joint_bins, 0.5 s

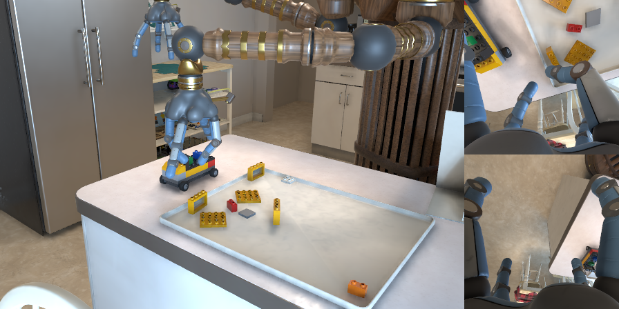R joints 51 106 -84 83 106 -98 -56, 752 -351 1233, 0 0 -100, 0 100 0, 195, tips 0 -110 179, 109 0 179, 0 109 179, -109 0 179. L joints 38 91 -90 69 91 -90 -7, 840 312 1048, -1 1 -100, -80 60 1, 26, tips 0 22 179, 143 0 160, 0 -23 179, -143 0 160. Torso joints 344. Base. Camera 1128 1309 1439, -35 -87 -35, -93 37 1

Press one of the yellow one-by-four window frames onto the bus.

128 128 128 127 128 128 128 255 128 128 128 128 128 128 128 128 128 128 128 128 136 121 126 126 123 135 66 34 128 128 128 128 128 128 128 128 128 128 128 128 127 128 128 128
